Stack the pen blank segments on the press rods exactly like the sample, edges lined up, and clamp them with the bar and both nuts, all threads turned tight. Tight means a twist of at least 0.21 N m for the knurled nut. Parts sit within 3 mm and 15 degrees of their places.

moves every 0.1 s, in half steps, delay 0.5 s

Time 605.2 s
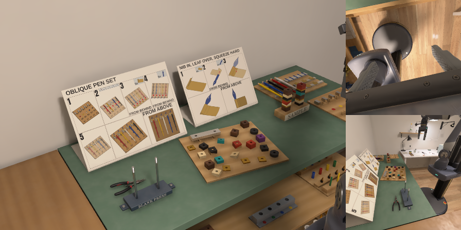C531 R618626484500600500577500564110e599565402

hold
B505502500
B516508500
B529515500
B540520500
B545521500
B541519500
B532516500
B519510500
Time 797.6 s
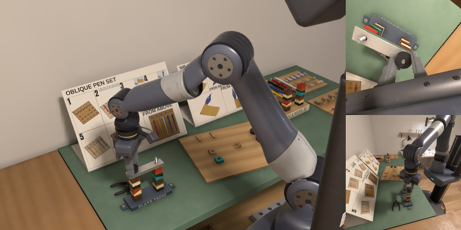C531 R460686478500600500478500402030e526582447

R502498500500450500500
R502496500500406500500
R504496501500386500500
R504498501500382500500
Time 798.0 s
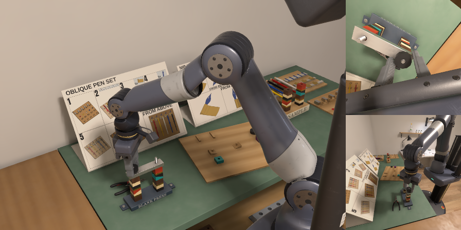C531 R460686478500600500478500402037e526583447

R502498500500382500500
R502498500498382500500
R502498500498382500500
R502500502500384500500
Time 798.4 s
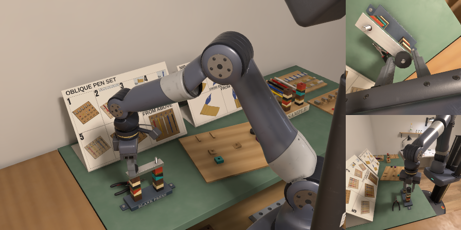C531 R460686478501600500526500403037e526582447

R502498500500382500500
R502498500500382500500
R502498500500382500500
R504498499500384500500
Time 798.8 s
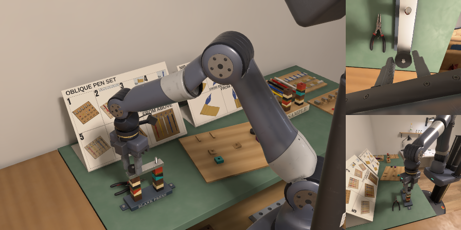C531 R460686478500600500587500450037e526582447

R504498499500382500500
R502500502500384498500
R502500502500382498500
R502498500498382500500
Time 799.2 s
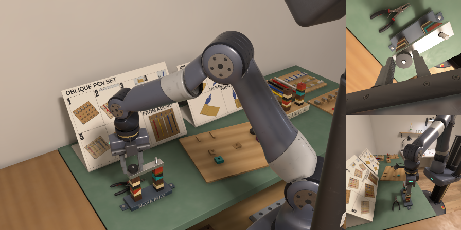C531 R460686478500600500593500537037e526582447

R502498500498382500500
R502498500500382500500
R502498500500384500500
R502498500500384500500
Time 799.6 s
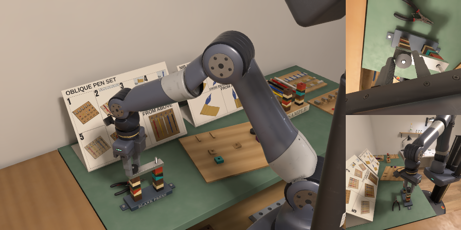C531 R460686478500600500530500595037e526582447

R502498500500384500500
R504498499500384500500
R504498499500382500500
R502500500500382500500
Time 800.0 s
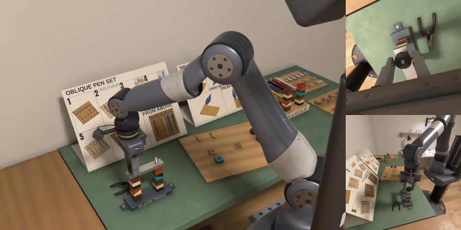C531 R460686478500600500443500583037e526582447

R502500500500384500500
R502498502500392500463
R502498502500432500500
R502498500500478500500
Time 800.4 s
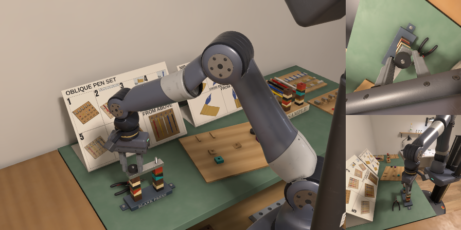C531 R460686478500600500400500496037e526582447

hold
R502498500500508500500
R502498500500550500500
R502498500500594502500
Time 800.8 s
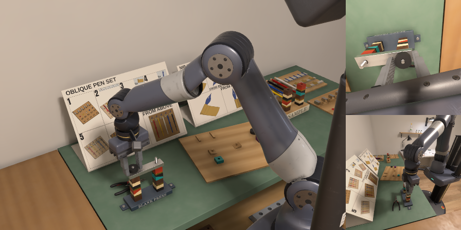C531 R460686478500600500430501428032e526582447

R502498500500614502500
R502498500500616500500
R502498500500618502500
R502498500500618502500
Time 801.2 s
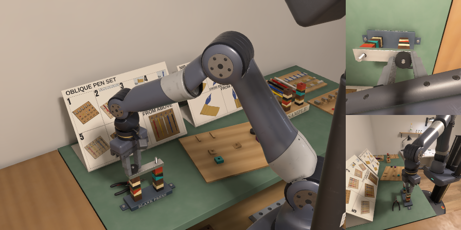C531 R460686478501600500432501426031e526582447

R502498500500616500500
R502498500500618500500
R500498500500616502500
R500498500502616502500
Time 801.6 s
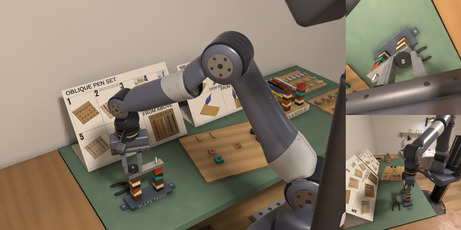C531 R460686478501600500400501492031e526582447

R500498500502618500500
R500498500502618502500
R500498500502616502500
R500498500500616502500
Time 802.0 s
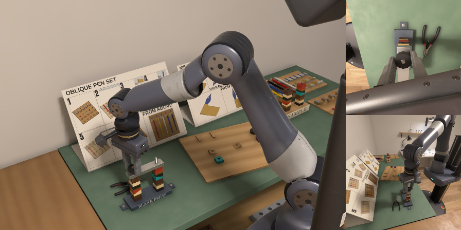C531 R460686478500600500440500580031e526582447

R500498500500618502500
R500498500502618500500
R500498500502616500500
R502498500502616502500
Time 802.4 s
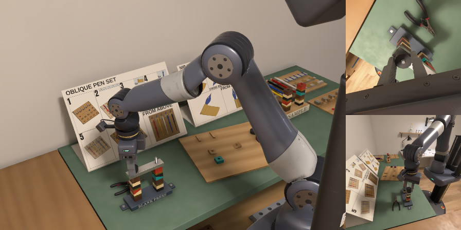C531 R460686478500600500526500597031e526582447

R502498500502618502500
R502498500500618500500
R502498500500618502500
R502498500500618502500
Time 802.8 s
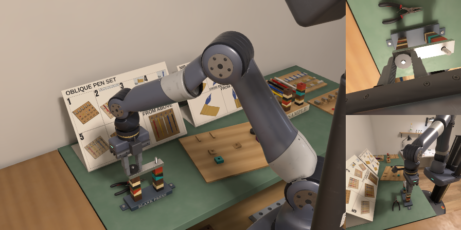C531 R460686478500600500587500550031e526583447

R502498500500618502500
R502498500502616502500
R502498500502618500500
R502498500502610500500
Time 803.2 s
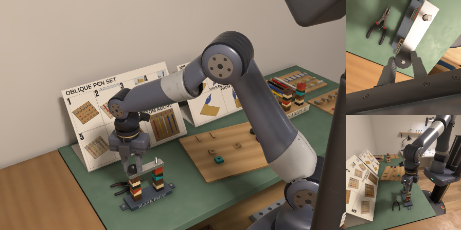C531 R460686478500600500589500454031e526582447

R502498500502568502500
hold
R502498500500504500500
hold
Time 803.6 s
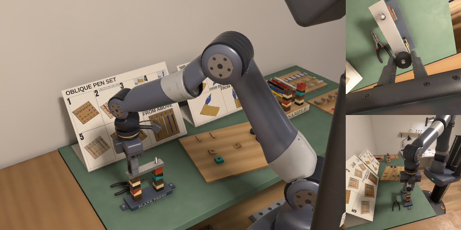C531 R460686478500600500520500402031e526583447

hold
R502498500500500500510
R502498500500500500507
hold
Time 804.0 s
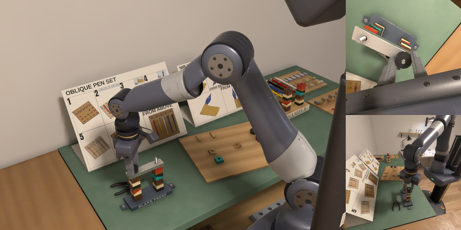C531 R460686478500600500479500402031e526582447

hold
R502498500500490500500
R502498500500450500500
R502498500500406500500
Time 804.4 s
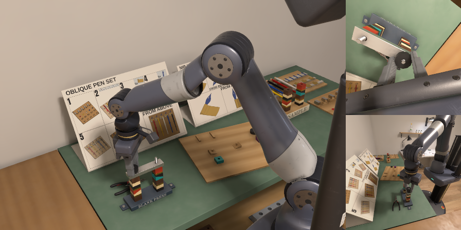C531 R460686478500600500478500402035e526582447

R502496502500386500500
R502496502500384500500
R504498499500382500500
R504500499500382500500
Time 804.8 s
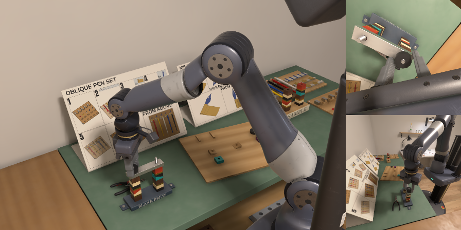C531 R460686478500600500481500402038e526582447

R502498500498384500500
R502498502498384500500
R502498502500382500500
R502500500500382500500
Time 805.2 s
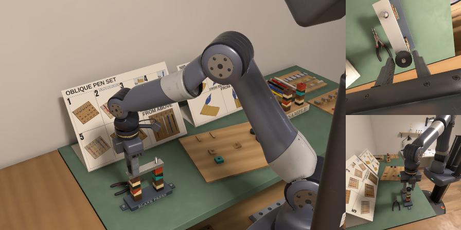C531 R460686478500600500556500417038e526582447

R502498498500382500500
R502498500500384500500
R502498500500382500500
R502500500500382500500
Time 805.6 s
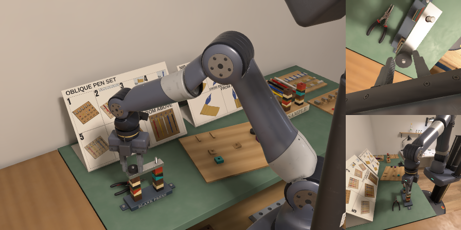C531 R460686478500600500600500493038e526582447

R504498499500384500500
R504498499500384498500
R502498502500384498500
R502500502500382500500
